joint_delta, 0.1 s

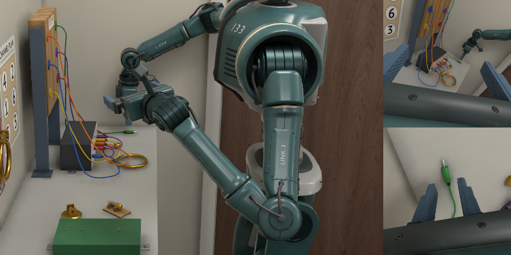R joints 67 78 -95 83 -91 61 1, 398 -524 53, 2 1 -100, -6 100 0, 32. L joints -2 30 -1 140 -96 54 -23, 364 84 328, 42 -90 -7, -89 -43 17, 110. Torso joints 509. Base. Camera 307 1507 763, -6 -94 -34, -100 5 4

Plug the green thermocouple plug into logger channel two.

R500499501499499501507500 L501500500500500500500500
